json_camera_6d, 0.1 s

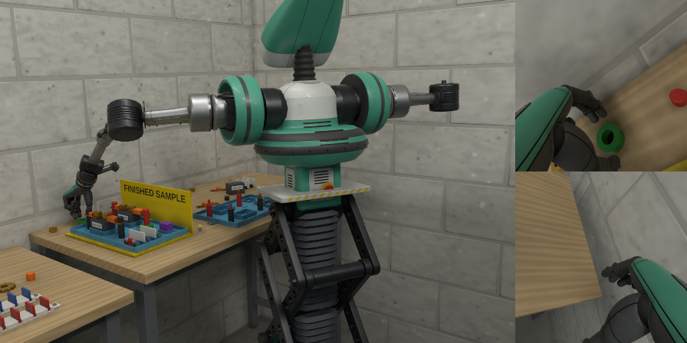R 343 -96 1954, 3 98 20, -20 -19 96, 96, tips 15 -12 123, 21 106 124, 4 106 125, -13 107 122, -28 104 102. L -607 155 1676, 2 98 20, 80 10 -60, 53, tips 15 -12 124, 24 -80 125, 6 -81 126, -9 -40 66, -21 -39 59. Base. Camera 502, -3 -98 -20
{"right": {"position": [0.343, -0.096, 1.954], "rotation": [-0.979, 0.069, -0.190, -0.200, -0.190, 0.961], "gripper": 0.096, "thumb": [0.015, -0.012, 0.123], "index": [0.021, 0.106, 0.124], "middle": [0.004, 0.106, 0.125], "ring": [-0.013, 0.107, 0.122], "little": [-0.028, 0.104, 0.102]}, "left": {"position": [-0.607, 0.155, 1.676], "rotation": [0.604, -0.173, 0.778, 0.797, 0.102, -0.596], "gripper": 0.053, "thumb": [0.015, -0.012, 0.124], "index": [0.024, -0.080, 0.125], "middle": [0.006, -0.081, 0.126], "ring": [-0.009, -0.040, 0.066], "little": [-0.021, -0.039, 0.059]}, "base": [0.000, 0.000, 0.000]}

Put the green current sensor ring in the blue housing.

{"right": {"position": [0.343, -0.096, 1.954], "rotation": [-0.979, 0.069, -0.190, -0.200, -0.190, 0.961], "gripper": 0.096, "thumb": [0.015, -0.012, 0.123], "index": [0.021, 0.106, 0.124], "middle": [0.004, 0.106, 0.125], "ring": [-0.013, 0.107, 0.122], "little": [-0.028, 0.104, 0.102]}, "left": {"position": [-0.607, 0.160, 1.678], "rotation": [0.603, -0.178, 0.777, 0.797, 0.102, -0.595], "gripper": 0.053, "thumb": [0.015, -0.012, 0.124], "index": [0.023, -0.080, 0.125], "middle": [0.006, -0.081, 0.125], "ring": [-0.009, -0.040, 0.065], "little": [-0.022, -0.040, 0.059]}, "base": [0.000, 0.000, 0.000]}
